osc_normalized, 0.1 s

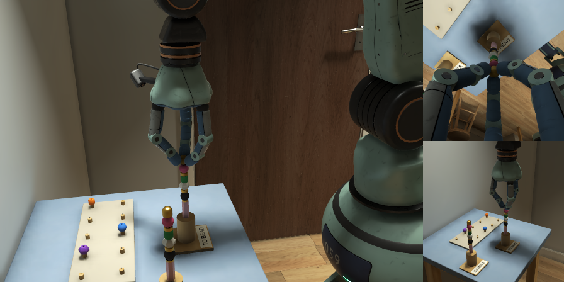R 344 -43 165, 0 -1 -100, -100 -9 0, 9, tips 0 -12 146, 12 6 146, -10 6 146. Camera 515 535 434, -33 -87 -38, -93 36 0

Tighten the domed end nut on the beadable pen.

[0.000, 0.000, 0.000, 0.000, 0.000, 0.000, 0.85, 0.000, -0.014, 0.003, 0.014, 0.009, 0.004, -0.016, 0.008, 0.003]
